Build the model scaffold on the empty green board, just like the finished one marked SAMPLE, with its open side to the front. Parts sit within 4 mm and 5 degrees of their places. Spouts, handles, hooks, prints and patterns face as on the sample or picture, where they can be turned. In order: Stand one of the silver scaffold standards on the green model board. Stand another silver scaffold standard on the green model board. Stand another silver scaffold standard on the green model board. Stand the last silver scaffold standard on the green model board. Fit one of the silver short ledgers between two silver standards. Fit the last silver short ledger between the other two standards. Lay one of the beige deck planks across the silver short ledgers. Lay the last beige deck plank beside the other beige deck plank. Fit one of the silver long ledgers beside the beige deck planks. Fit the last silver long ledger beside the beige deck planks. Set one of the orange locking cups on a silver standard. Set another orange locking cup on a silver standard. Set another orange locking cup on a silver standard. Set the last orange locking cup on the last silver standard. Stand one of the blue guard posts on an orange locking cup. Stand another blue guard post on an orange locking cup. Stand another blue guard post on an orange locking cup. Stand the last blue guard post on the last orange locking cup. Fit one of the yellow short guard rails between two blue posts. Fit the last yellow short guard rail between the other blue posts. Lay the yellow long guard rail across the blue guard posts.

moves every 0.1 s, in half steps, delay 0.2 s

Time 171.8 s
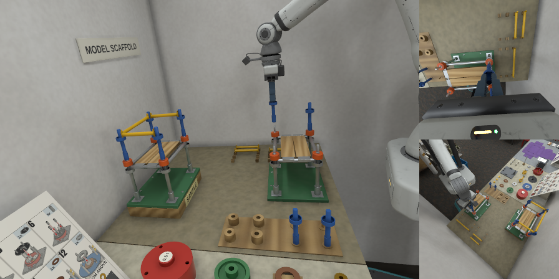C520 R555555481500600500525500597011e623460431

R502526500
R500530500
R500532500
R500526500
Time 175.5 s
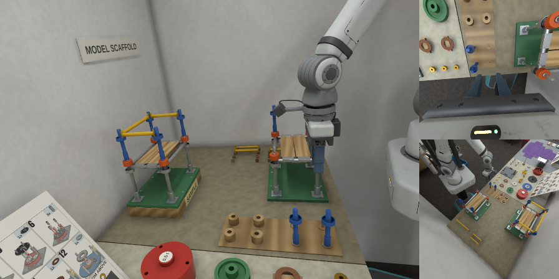C520 R558581386500600501525499597032e624458404

R499552454
R498538474
R499522490
R500512496
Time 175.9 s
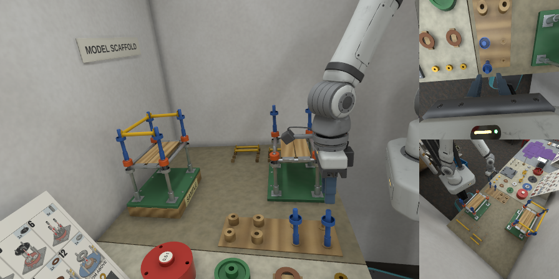C520 R558593374500600500525500597032e614462396

hold
hold
hold
hold
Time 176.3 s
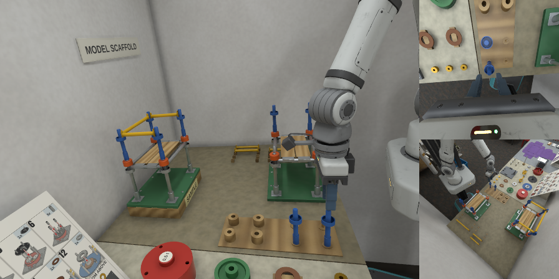C520 R558595373500600500525500597032e611463394

hold
R500512502
R500524502
R500540502
R500544500
R502536500
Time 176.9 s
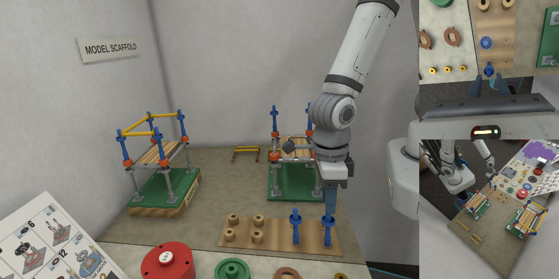C520 R558598373500600500525500597032e609464394

R500520500
R500508500
R500502500
hold
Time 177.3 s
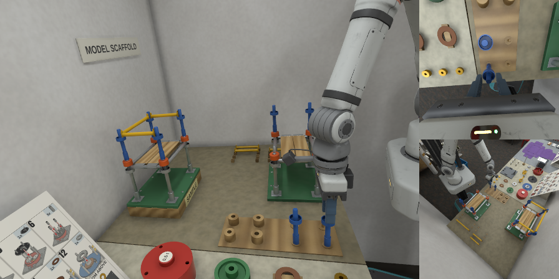C520 R558605373500600500525500597032e604468391

R500500500500500500468
hold
hold
hold
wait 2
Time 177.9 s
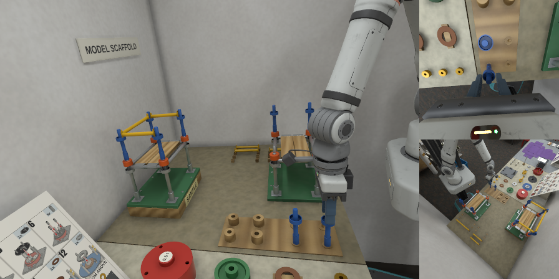C520 R558605373500600500525500597032e604468391

hold
hold
hold
hold
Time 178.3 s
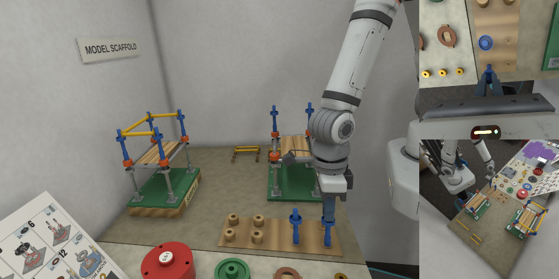C520 R558605373500600500525500597011e604468391

R500492500
R500478500
R502458504
R503438508
R506422522
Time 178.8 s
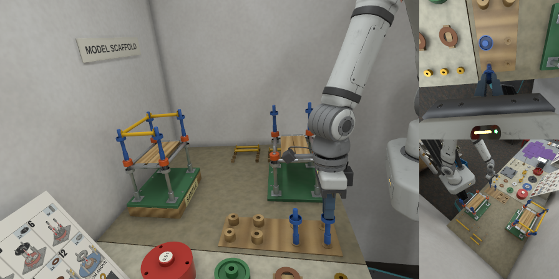C520 R558602373500600500525500597011e605467392

R511410539
R518408557
R521410567
R521414571
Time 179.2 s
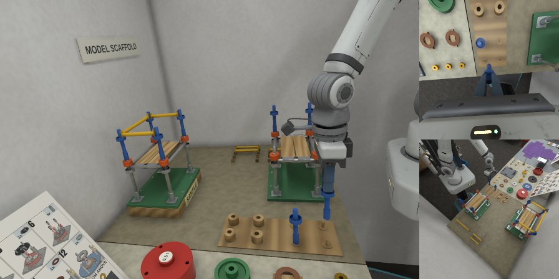C520 R560585379500600500525501597011e618460398

R521418575
R521420577
R522420579
R524426581
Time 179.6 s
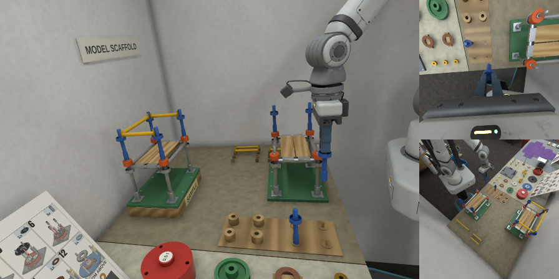C520 R564568394500600499525501597011e636455407

R524434587
R524452591
R524478589
R521504571
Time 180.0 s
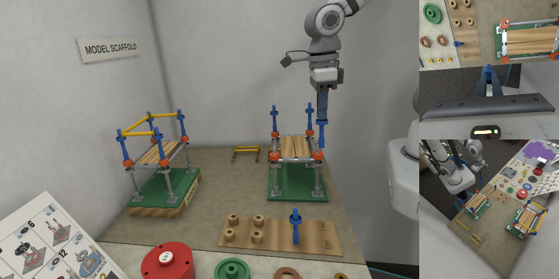C520 R570553411499600499525501597011e652453410

R513522547
R506524526
R501516510
hold
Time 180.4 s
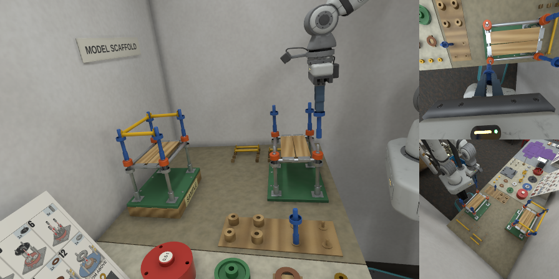C520 R574554424500600500525500597011e655454410

hold
R500500500
hold
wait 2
R498506500
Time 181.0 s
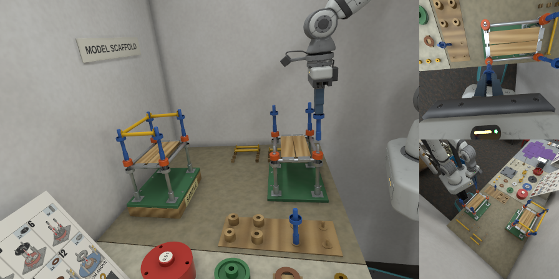C520 R574555425500600500525500597011e654454410

R498514500
R498522500
R500526500
R500530500
R500532500
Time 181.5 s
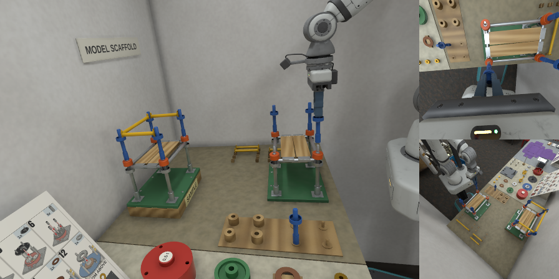C520 R573558425500600500525500597011e653453410

R500526500
R500518500
R500508500
R500502500
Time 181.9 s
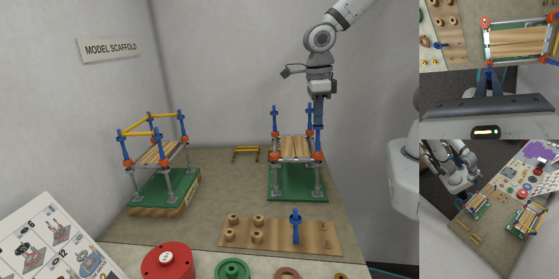C520 R573564425500600500525500597011e649454411

hold
hold
R500500500500500500511
hold
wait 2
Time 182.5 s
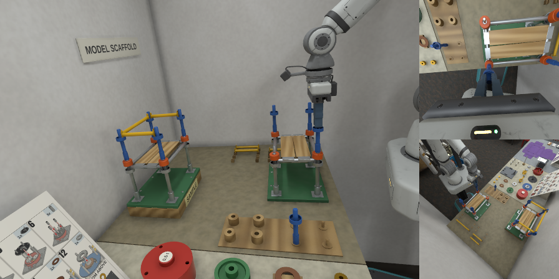C520 R573565425500600500525500597011e648454411

R500492500
R500476500
R496458496
R487444487
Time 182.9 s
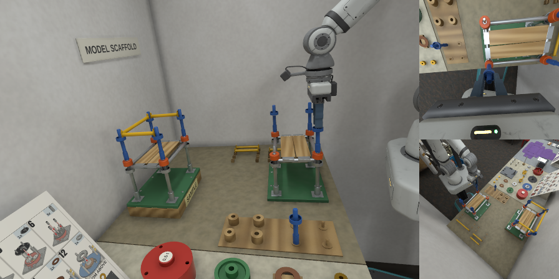C520 R573565425500600500525500597022e648454411

R472450470500500500510
R452468449
R441498432
R436526422
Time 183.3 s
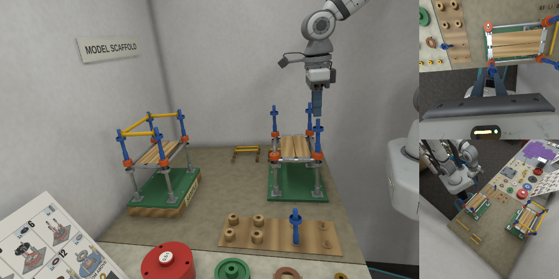C520 R570555422500600500525500597022e652453410

R438546420
R442560420
R448570421
R453576425
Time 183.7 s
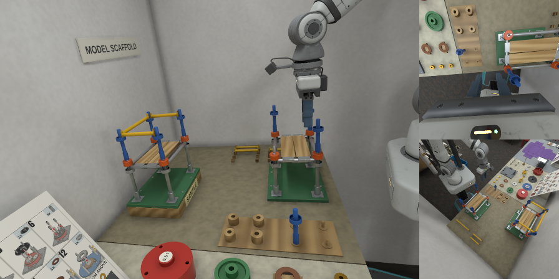C520 R558558407500600500525500597032e638454410

R457580429
R459584431
R463584436
R468582446
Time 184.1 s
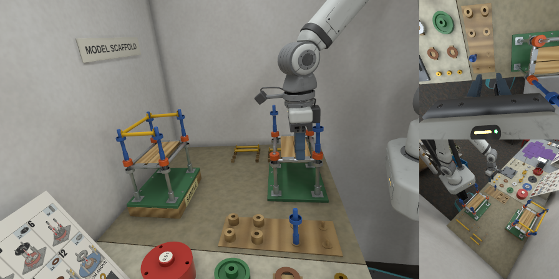C520 R547573391500600500525500597032e620459404

R477572460
R486554475
R493534488
R498518496
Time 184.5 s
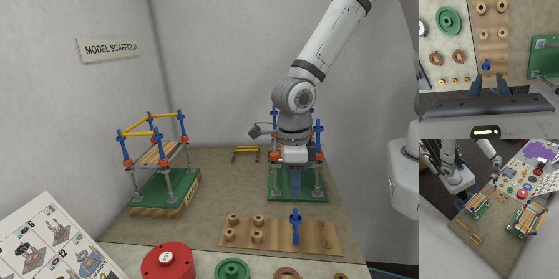C520 R541590379500600500525500597032e604466397

hold
hold
hold
hold
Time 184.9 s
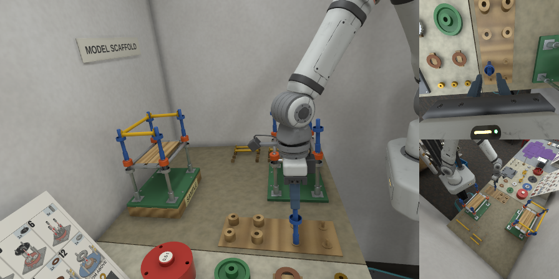C520 R540595378500600500525500597032e601469395

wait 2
R502512502
R502526502
R502540502
R502546500
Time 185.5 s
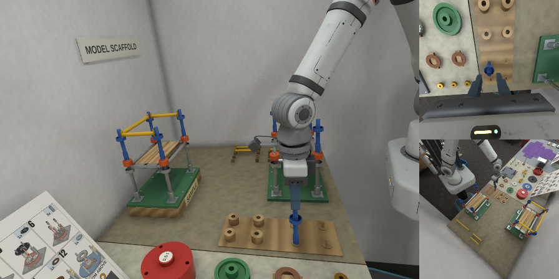C520 R540597378500600500525500597032e600469395

R500538500
R500522500
R500508500
hold
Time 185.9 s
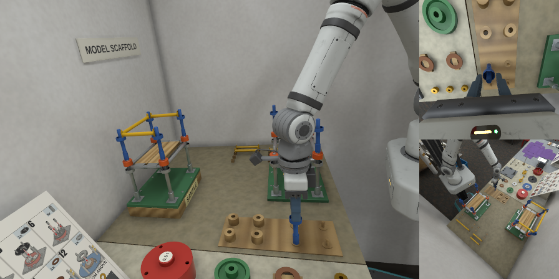C520 R540605378500600500525500597032e595473394

R500500500
R500500500500500500468
hold
hold
hold
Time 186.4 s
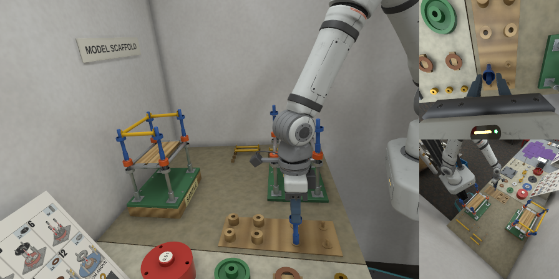C520 R540605378500600500525500597028e594473394

hold
hold
R500492500
R500478500
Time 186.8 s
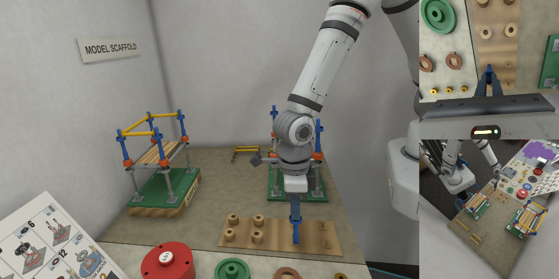C520 R540605378500600500525500597011e594473394

R500456504
R501436510
R502422526
R501412544
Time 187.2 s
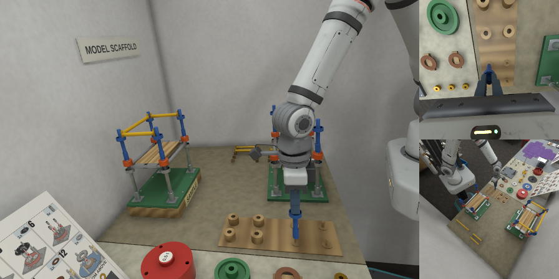C520 R540599378500600500525500597011e597471395

R502408562
R503408572
R501412574
R501414574
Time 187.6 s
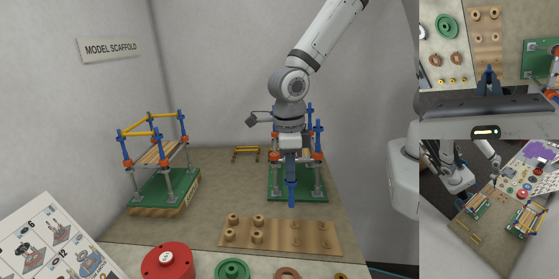C520 R540581389500600499525501597011e609464401

R501418578
R504420582
R502426586
R502436592
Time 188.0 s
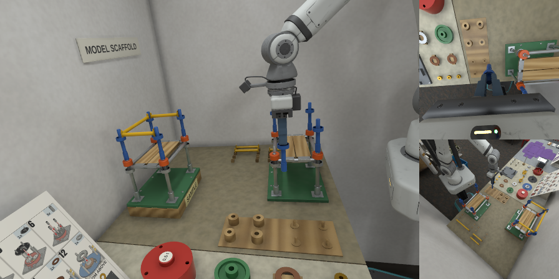C520 R541563405500600499525501597011e620459408

R503456594
R502480592
R501504576
R500522550
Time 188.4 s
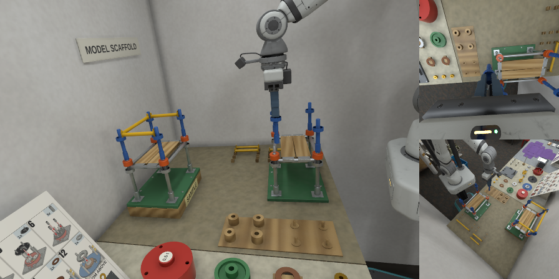C520 R542551424500600499525501597011e627457413

R500524524
R501514508
R500504502
hold
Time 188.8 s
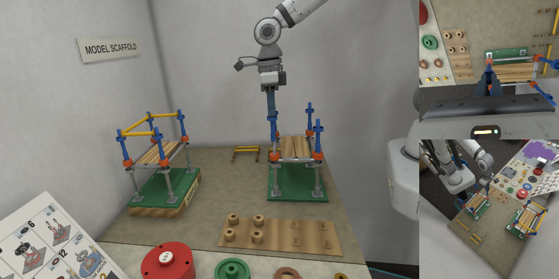C520 R542555433500600500525500597011e624457416

hold
hold
R502500500
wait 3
R502506498
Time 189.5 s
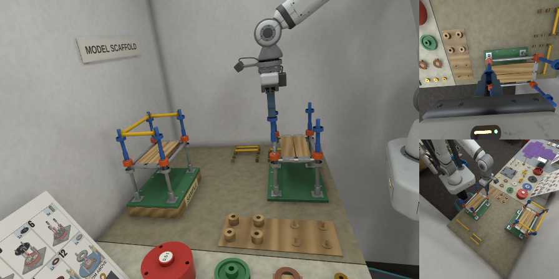C520 R542555433500600500525500597011e624458416

R504514498
R504522498
R502524500
R500530500
R500534500
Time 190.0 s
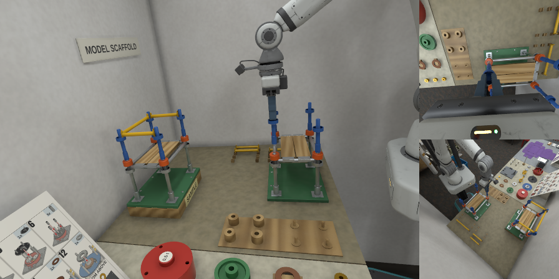C520 R542558433500600500525500597011e624458416

R500528500
R500516500
R502508500
hold
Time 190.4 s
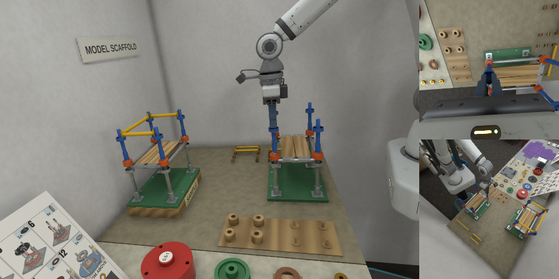C520 R542564433500600500525500597011e621459417

R500500500
hold
R500500500500500500511
hold
hold
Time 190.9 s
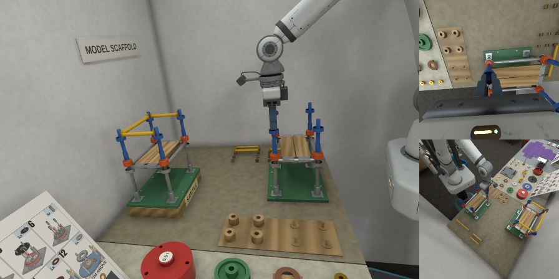C520 R543565433500600500525500597011e620459417

hold
R500496500
R500484500
R500468502
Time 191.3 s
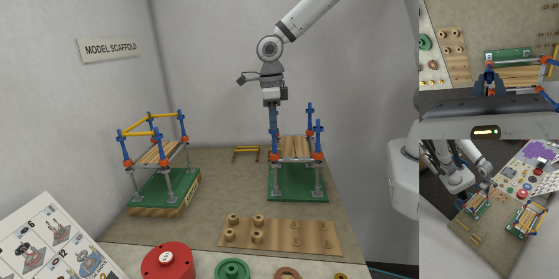C520 R543566433500600500525500597022e620459417

R499454514
R494448530500500500504
R490460561
R488480587
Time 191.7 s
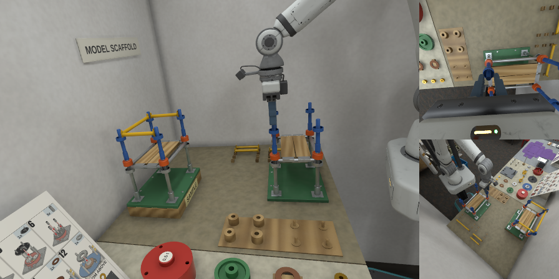C520 R542560434500600500525500597022e623458417

R487508603
R485530607
R485548603
R487558599
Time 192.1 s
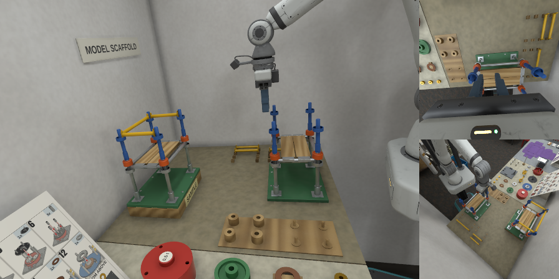C520 R540555450500600500525500597026e620459422

R489562597
R489564597
R489564595
R487566595
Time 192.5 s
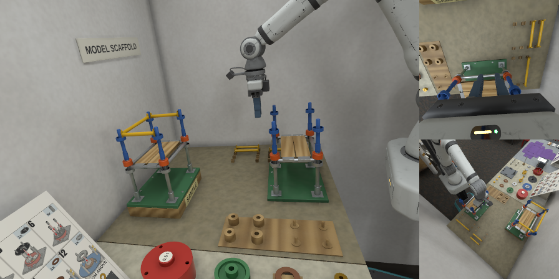C520 R537566472500600499525501597026e610465433

R487566593
R488568591
R488570591
R488572589
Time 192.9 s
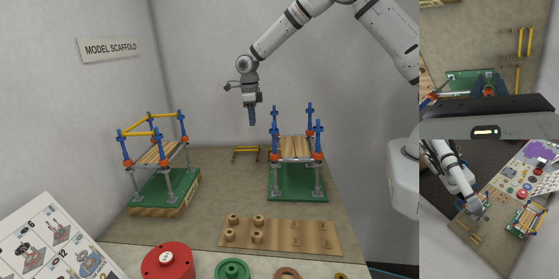C520 R535580492500600499525501597026e601475446

R488574587502502500500
R490574585
R491572577
R493566567
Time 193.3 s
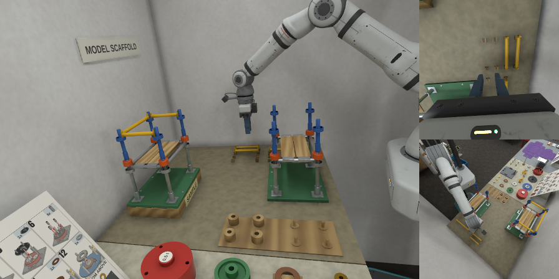C520 R532595511500600500526500597026e593489459

R493552547
R496536530
R497520514
R498510504
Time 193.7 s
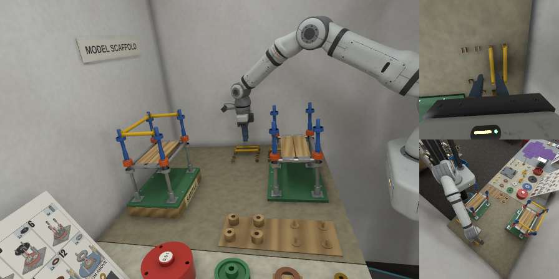C520 R531609525501600500526500597026e589503470

hold
hold
hold
hold
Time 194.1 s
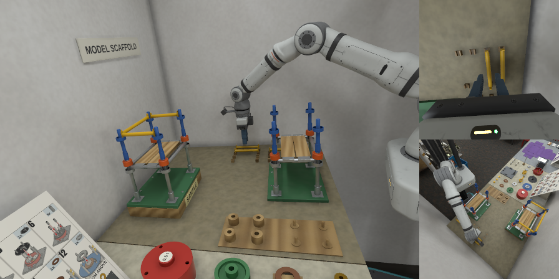C520 R530612526500600500526500597026e588506471

hold
R502514500
R504532500
R504552500
R502558498
R500546500
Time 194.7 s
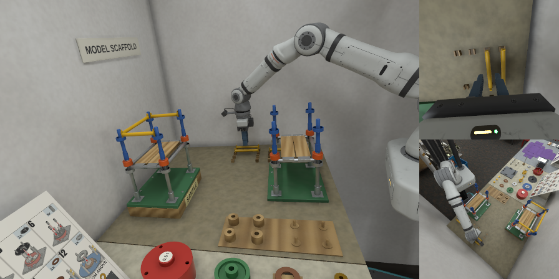C520 R531615526500600500526500597026e587507472

R500526500
R500510500
hold
hold
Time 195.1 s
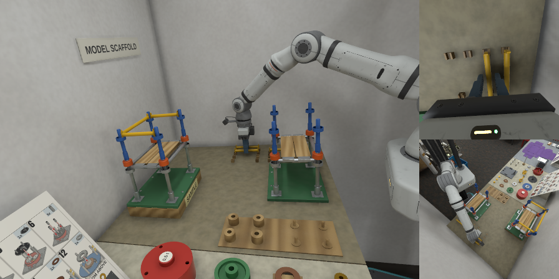C520 R531624526500600500526500597026e586513474

R500498500498498500474
hold
R500500500500500500500
hold
